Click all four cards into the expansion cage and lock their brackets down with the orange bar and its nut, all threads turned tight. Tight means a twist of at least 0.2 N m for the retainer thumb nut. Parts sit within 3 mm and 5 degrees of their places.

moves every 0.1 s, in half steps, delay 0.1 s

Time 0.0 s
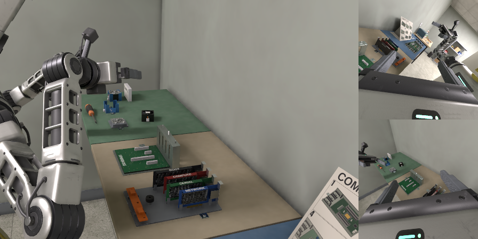C521 R465564468535529589593478470110e452602373 L425588541562507422431456442110e335628577

hold
B501500497
B502500488
B504500475
B506500462
R500500498 L502500498 B509500451
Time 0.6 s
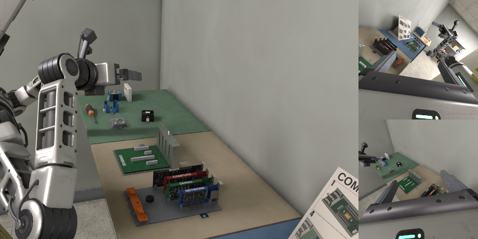C521 R467563462541529586591478464110e447602368 L432587538556507418427456447110e344628579

B511499441
B512499433
B512499427
R500500498 L500500498 B513499423
B513499422
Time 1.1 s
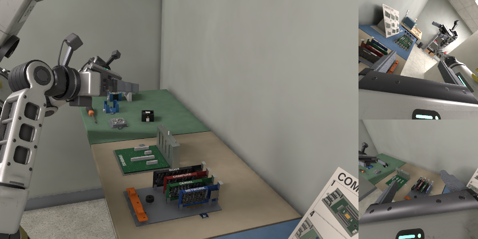C521 R468563439561529573579478443110e427603352 L453588520534507406416456466110e379628583

B513499422
B513499424
B513499429
B511499436
B509500444
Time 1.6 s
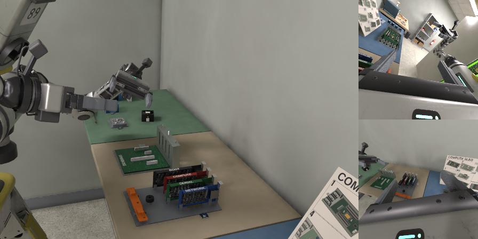C521 R464564413579529554561478424110e400603342 L471588496508507401411456490110e416628576

B508500453
R500500502 B506500465
L500500502 B504500478
R500500502 B502500490
L500500504
